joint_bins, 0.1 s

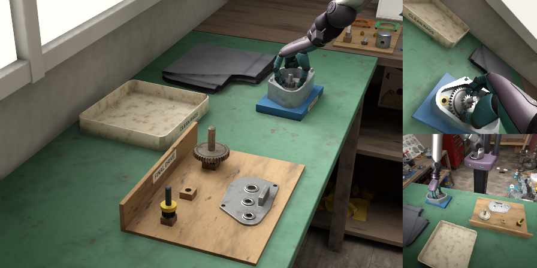R joints 51 47 31 109 9 -2 -48, 535 -152 72, 0 0 -100, 100 7 0, 37, tips 15 21 124, 24 75 125, 6 71 125, -10 40 62, -21 39 56. Torso joints 690. Camera -77 1358 770, 45 -76 -47, -86 -51 1

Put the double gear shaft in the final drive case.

128 122 128 129 129 133 130 104 128 128 128 128 128 128 128 128 128 128 128 128 128 128 128 128
